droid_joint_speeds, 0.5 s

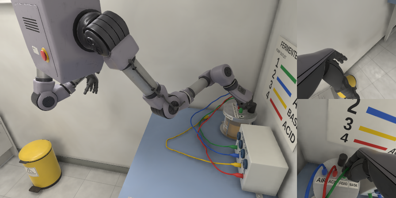R joints 26 12 74 -20 -73 79, 611 -453 180, 30 8 -95, 26 -96 0, 0, tips 13 45 123, 21 51 124, 5 63 126, -12 43 56, -28 40 50. L joints -24 -3 136 -19 -105 16, 211 307 154, -47 -2 -88, -78 -47 42, 96, tips 15 12 123, 26 -105 124, 5 -106 125, -16 -106 122, -40 -102 103. Torso joints 573. Base. Camera -289 -712 713, 61 62 -50, 70 -72 -4

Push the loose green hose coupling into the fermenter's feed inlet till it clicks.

[0.00, 0.00, 0.01, 0.00, -0.01, 0.00, 0.87, -0.008, -0.084, 0.028, 0.004, 0.056, 0.014, 0.000, 0.042, 0.012, 0.000, -0.001, 0.013, 0.000, -0.003, 0.013, 0.00, 0.00, 0.00, 0.00, 0.00, 0.00, 0.00, 0.000, 0.000, 0.000, 0.000, 0.000, 0.000, 0.000, 0.000, 0.000, 0.000, 0.000, 0.000, 0.000, 0.000, 0.000, 0.000, 0.000, 0.000, 0.000]
